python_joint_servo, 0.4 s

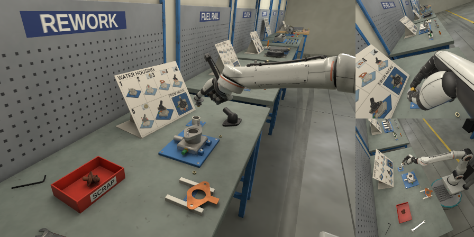R joints 14 7 97 -72 46 128, 723 -291 1059, 78 -14 -61, -18 -98 0, 0, tips 21 53 176, 23 82 178, 9 64 90, -14 60 79, -31 59 72. Torso joints 327. Base. Camera 349 588 1396, 44 -79 -43, -88 -48 0
arm.servo_j([0.251, 0.119, 1.690, -1.257, 0.807, 2.237])
arm.gripper.move(0.000)
arm.move_thumb(0.021, 0.053, 0.176)
arm.move_index(0.023, 0.082, 0.178)
arm.move_middle(0.009, 0.064, 0.090)
arm.move_ring(-0.014, 0.060, 0.079)
arm.move_little(-0.031, 0.059, 0.072)
torso.move(0.327)
base.move(0.000, 0.000, 0.000)

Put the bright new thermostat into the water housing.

arm.servo_j([0.134, -0.078, 1.919, -1.270, 0.775, 2.273])
arm.move_thumb(0.022, 0.067, 0.172)
arm.move_index(0.025, 0.069, 0.173)
arm.move_middle(0.009, 0.063, 0.090)
arm.move_ring(-0.015, 0.060, 0.080)
